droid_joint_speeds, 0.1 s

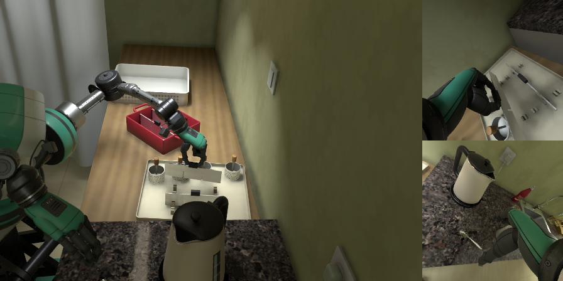R joints 136 59 -67 105 -91 105 -135, 500 -238 310, 0 0 -100, 100 0 0, 96, tips 15 -12 123, 21 106 124, 4 106 125, -13 107 122, -28 104 102. L joints -18 109 51 108 83 -67 43, 585 341 133, 1 0 -100, -99 -13 -1, 17, tips 15 -23 124, 15 -66 125, 7 -44 68, -10 -40 60, -21 -40 55. Torso joints 105. Base. Camera 880 -678 960, -19 80 -56, 96 28 8

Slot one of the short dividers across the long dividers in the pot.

[0.00, 0.00, 0.00, 0.00, 0.00, 0.00, 0.00, 0.00, 0.000, 0.000, 0.000, 0.000, 0.000, 0.000, 0.000, 0.000, 0.000, 0.000, 0.000, 0.000, 0.000, 0.000, 0.000, 0.41, -0.17, 0.09, -0.10, 0.16, -0.53, -0.26, 0.98, 0.000, 0.000, 0.000, 0.000, 0.000, 0.000, 0.000, 0.000, -0.010, 0.000, -0.011, -0.017, 0.000, 0.000, 0.000, 0.000, 0.000, 0.000, 0.00]
